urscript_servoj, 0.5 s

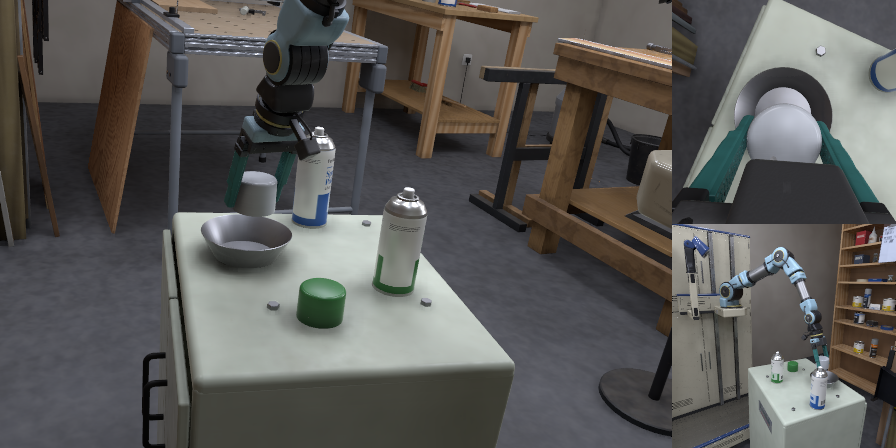R joints 58 57 -11 94 16 10 3, 410 -728 105, 6 -34 -94, -99 -16 0, 65. Torso joints 658. Camera 749 223 478, -42 -83 -37, -90 41 12
servoj([1.0116, 0.9998, -0.1856, 1.6451, 0.2788, 0.1692, 0.0592])
rq_move(49)
set_torso([0.658])

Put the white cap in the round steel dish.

servoj([1.0442, 1.1591, -0.1603, 1.5169, 0.2804, 0.1340, 0.0567])
rq_move(56)
